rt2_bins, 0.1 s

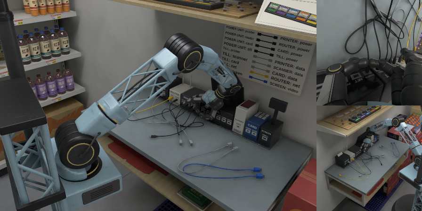R 795 195 49, -24 50 -83, -30 77 56, 0, tips 0 -14 159, 30 95 176, 0 7 162, -30 95 176. Base. Camera -126 -818 851, 47 73 -49, 85 -53 2

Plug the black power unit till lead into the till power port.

0 129 128 128 128 128 128 255 128 128 128 128 128 128 128 128 128 128 128 128 128 128 128
